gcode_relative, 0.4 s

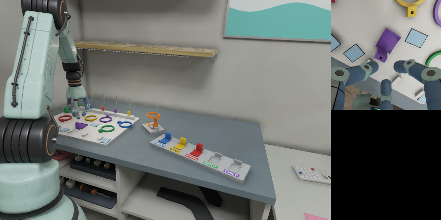R 402 222 88, -1 -2 -100, 7 -100 2, 28, tips 0 -22 147, 20 11 146, -19 11 147. Base. Camera -365 -470 487, 89 28 -35, 31 -95 4

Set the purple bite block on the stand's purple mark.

G91 G1 X-0.4 Y14.7 Z-18.0 A0.1 B-0.1 C-0.6 S28.0
